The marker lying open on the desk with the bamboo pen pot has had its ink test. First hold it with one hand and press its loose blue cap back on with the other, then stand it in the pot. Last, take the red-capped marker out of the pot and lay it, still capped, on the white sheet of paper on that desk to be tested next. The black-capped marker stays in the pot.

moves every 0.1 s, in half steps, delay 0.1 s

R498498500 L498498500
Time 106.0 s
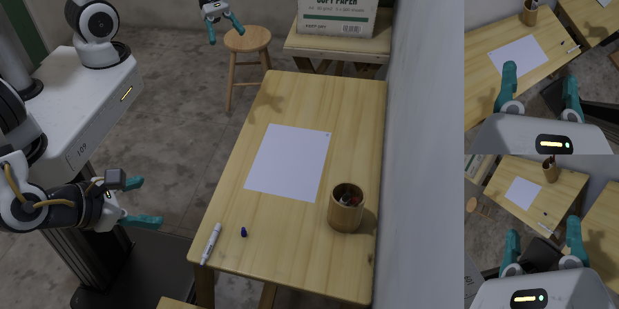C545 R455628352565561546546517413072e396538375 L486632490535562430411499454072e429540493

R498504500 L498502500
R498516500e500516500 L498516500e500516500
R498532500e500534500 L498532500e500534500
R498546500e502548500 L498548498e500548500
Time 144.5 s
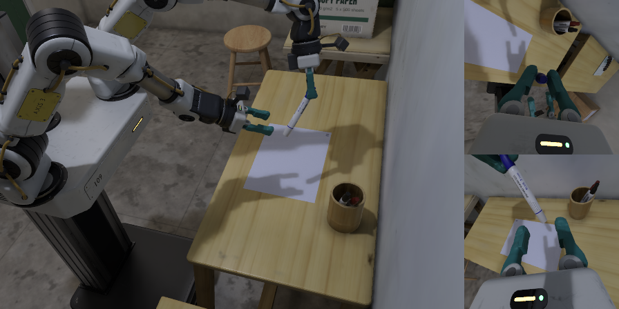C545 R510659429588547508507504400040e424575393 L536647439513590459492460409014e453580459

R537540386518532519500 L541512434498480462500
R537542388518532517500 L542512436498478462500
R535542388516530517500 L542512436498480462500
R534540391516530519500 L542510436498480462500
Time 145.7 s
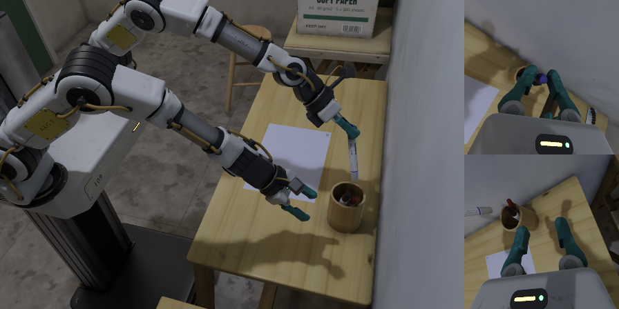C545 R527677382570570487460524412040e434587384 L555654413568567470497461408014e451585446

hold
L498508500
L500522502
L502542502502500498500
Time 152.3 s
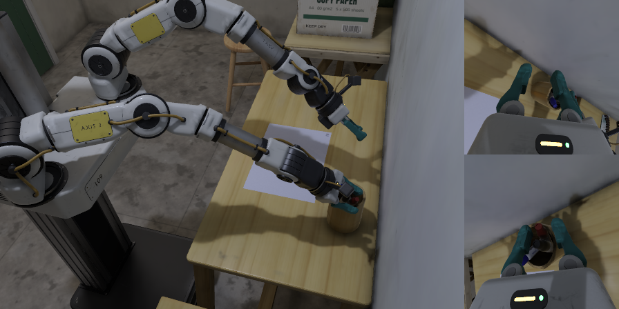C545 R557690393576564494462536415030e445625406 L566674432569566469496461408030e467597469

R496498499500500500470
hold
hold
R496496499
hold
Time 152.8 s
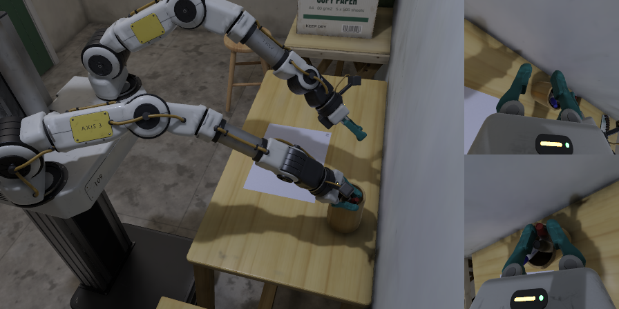C545 R557690393576564494462536415015e445625406 L566674432569566469496461408030e467597469

hold
hold
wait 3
R494496499
hold
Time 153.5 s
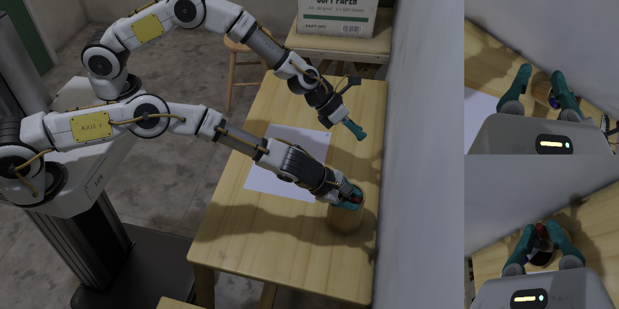C545 R557690393576564494462536415015e445625406 L566674432569566469496461408030e467597469

hold
hold
hold
hold
R496486493
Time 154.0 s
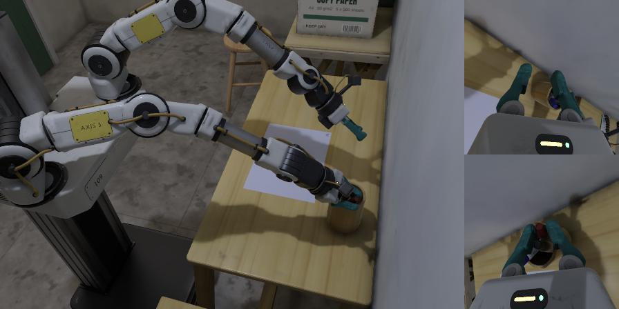C545 R557690393576564494462536415015e445624406 L566674432569566469496461408030e467597469

R499472486
R502448473
R505430464
R507418458
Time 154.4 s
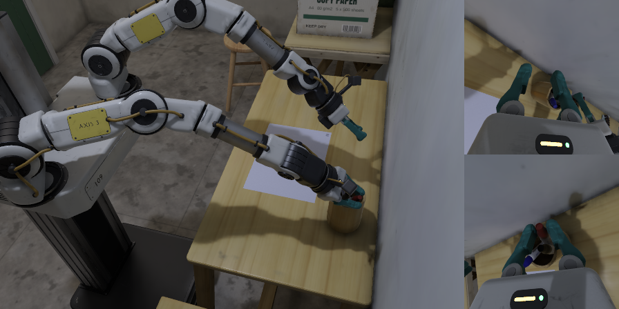C545 R558683389576564494463536415015e445622405 L566674432569566469496461408030e467597469

R509412455
R509410457
R509410463502500500500
R503422477504502501500
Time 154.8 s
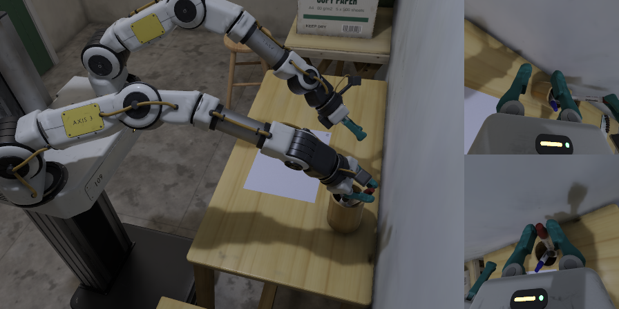C545 R560667381576564494463536415015e445616402 L566674432569566469496461408030e467597469

R496442499508506507500
R482464522513512512500
R468484542520518516500
R457498550523522520500
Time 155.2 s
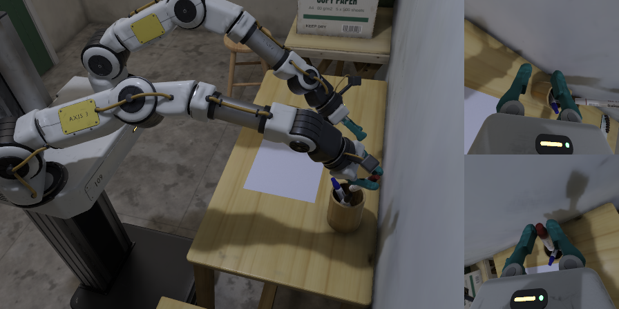C545 R559657382573569494456540419015e445612401 L566674432569566469496461408030e467597469

R452504553525524523500 L496498501
R450508552526524525500
R450506552526524525500
R452506551525524523500
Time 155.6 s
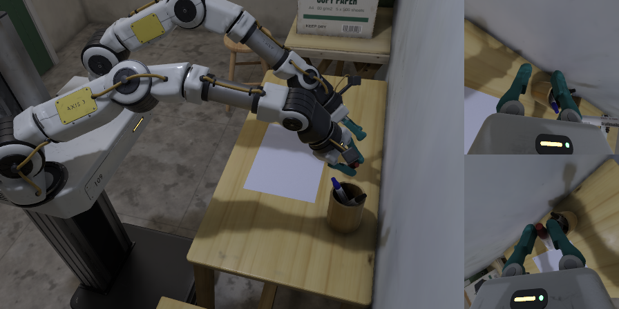C545 R550657392561580496438544435015e442608409 L566674433569566469496461408030e467597469

R452508553525524523500
R450514554525524523500
R450522554525524523500
R452542553525524523500
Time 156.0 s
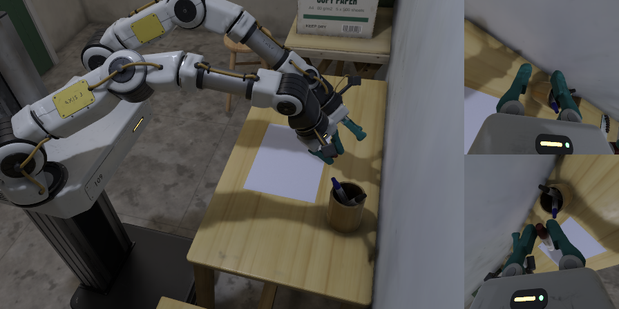C545 R541659403548588501422543454015e439606414 L566674433569566469496461408030e467597469

R452562555528522525500
R453578557528522525500
R455580557527524523500
R455582557525524523500
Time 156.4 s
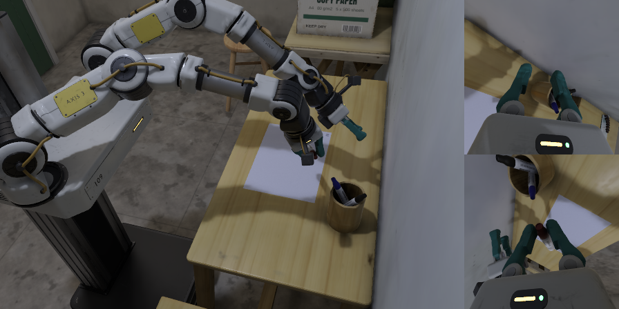C545 R533672413534593511410536474015e438608418 L566674433569566469496461408030e467597469

R455582557525524523500
R455582557525522523500
R454580555527522521500
R454580553525522521500
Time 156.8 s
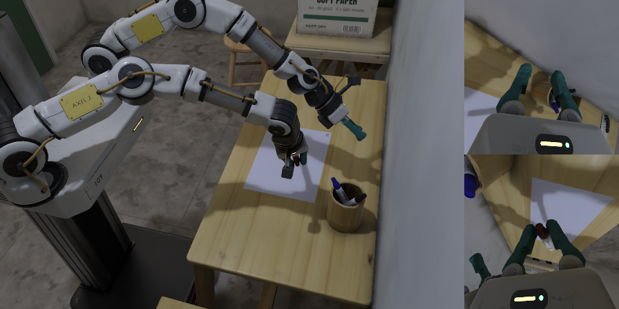C545 R525688425522595522403523494015e438613421 L566674433569566469496461408030e467597469

R456578554525524523500
R458576554525522521500
R461570549525522519500
R467556538519516514500
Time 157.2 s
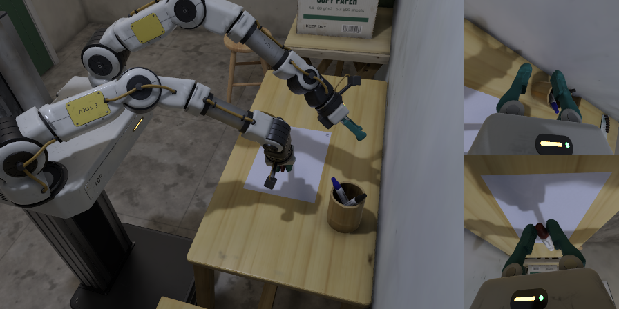C545 R517702434513593533401510511015e439620422 L566674433569566469496461408030e467597469

R479534525512510510500
R488514513507504505500
hold
hold
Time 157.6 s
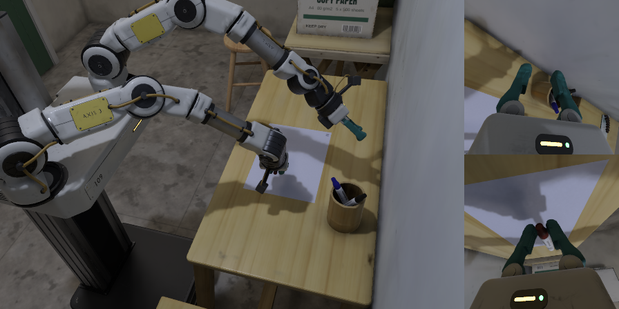C545 R513711440509591541402500519015e440625421 L566674433569566469496461408030e467597469

R498498498
hold
R498502498
R498508498
R498518498
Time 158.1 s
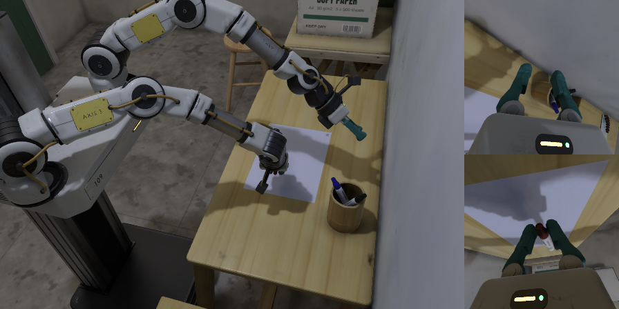C545 R513711440508590542402500519015e440625421 L566674433569566469496461408030e467597469

R500528500
R500532500
R498526500
R496518501
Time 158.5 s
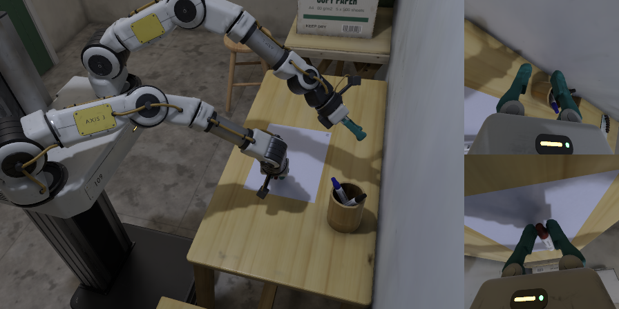C545 R513717440508591542402500519015e441630420 L566674433569566469496461408030e467597469

R496512499
R498506498500500500521
hold
hold
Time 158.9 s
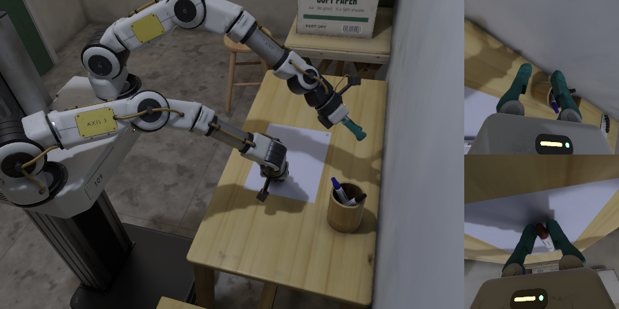C545 R513720441508591542402500519015e441632419 L566674433569566469496461408030e467597469

hold
hold
hold
hold
hold
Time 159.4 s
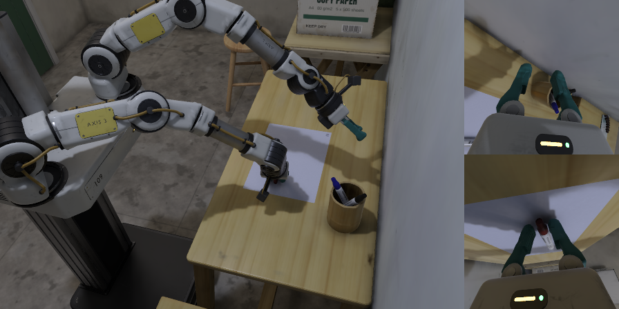C545 R513720440508591542402500519021e441633419 L566674433569566469496461408030e467597469

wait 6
R500498498
hold
hold
hold
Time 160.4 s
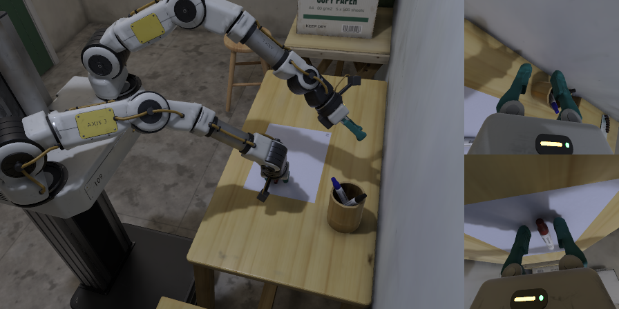C545 R513720440508591542402500519036e441633418 L566674433569566469496461408030e467597469

R496488501
R496478501
R493462497
R489448494500500500536
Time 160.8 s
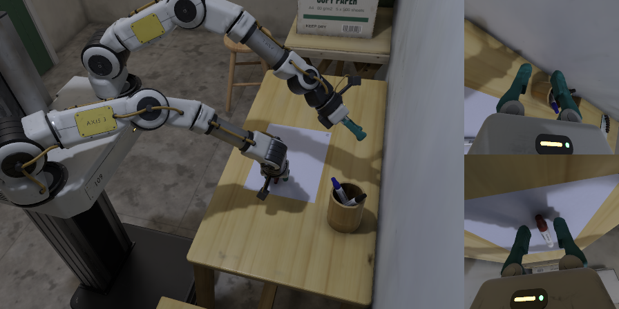C545 R513718440508591542402500519036e441631419 L566674433569566469496461408030e467597469

R476434491e490430519
R465426489e483416518
R459422488e477416519
R460426486
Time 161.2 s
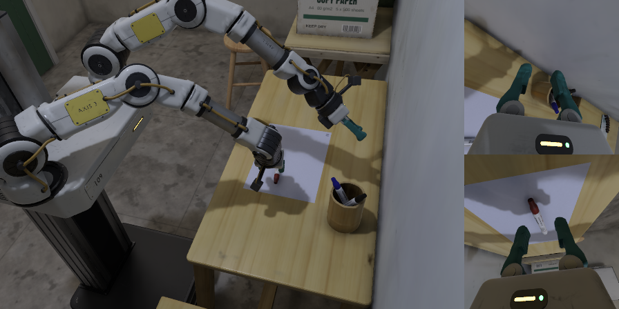C545 R509705439509590542402500520048e438618423 L566674433569566469496461408030e467597469

R467442489
R476462493
hold
R495492497
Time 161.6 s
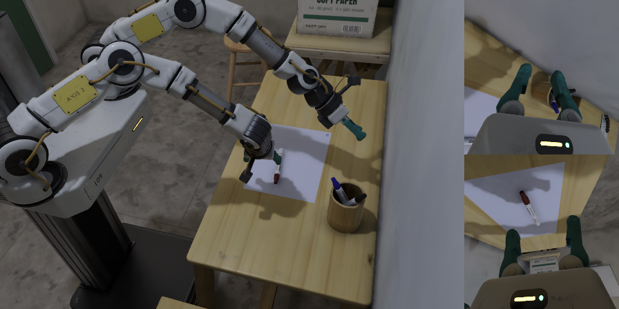C545 R504696437509590542402500520072e434606425 L566674433569566469496461408030e467597469

R498498498
hold
hold
hold
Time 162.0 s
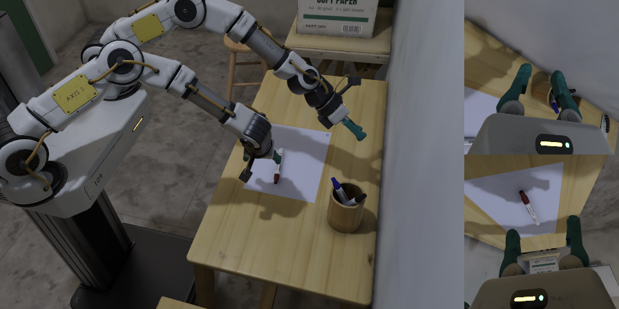C545 R503695437508591542402500519072e433605426 L566674433569566469496461408030e467597469

hold
hold
hold
hold
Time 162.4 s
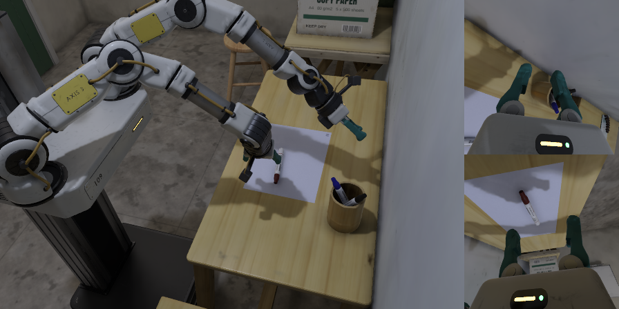C545 R503695437508591542402500519072e433605426 L566674433569566469496461408030e467597469

hold
hold
hold
hold
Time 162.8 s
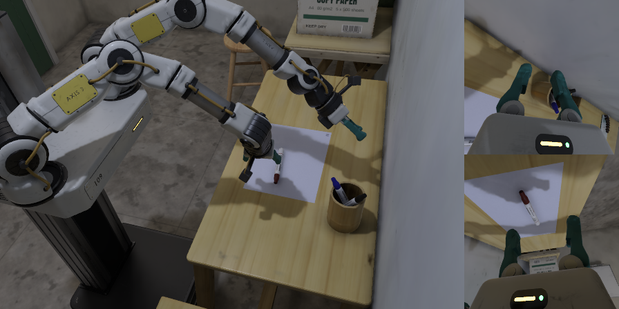C545 R503695437508591542402500519072e433605426 L566674433569566469496461408030e467597469

done
